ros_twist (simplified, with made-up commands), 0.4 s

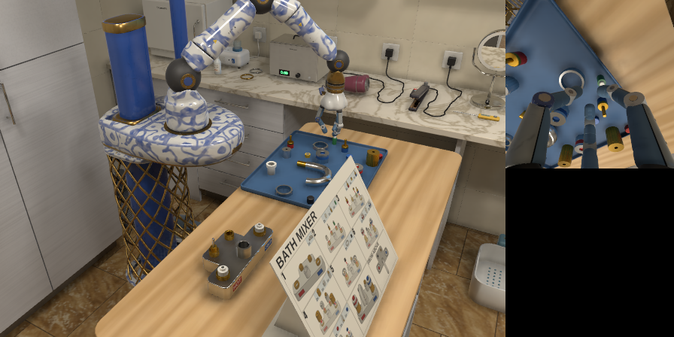R 447 324 71, -1 -1 -100, 93 37 -1, 27, tips 0 -21 147, 19 11 147, -18 11 147. Base. Camera 959 -1096 810, -44 74 -52, 86 50 -2

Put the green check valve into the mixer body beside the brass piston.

twist: {linear: {x: 0.002, y: 0.033, z: -0.023}, angular: {x: 0.00, y: 0.00, z: 0.00}}
gripper: {position: 0.027}
thumb: {thumb_x: 0.000, thumb_y: 0.000, thumb_z: 0.000}
index: {index_x: 0.000, index_y: 0.000, index_z: 0.000}
middle: {middle_x: 0.000, middle_y: 0.000, middle_z: 0.000}
cmd_vel: {linear: {x: 0.000, y: 0.000}, angular: {z: 0.000}}
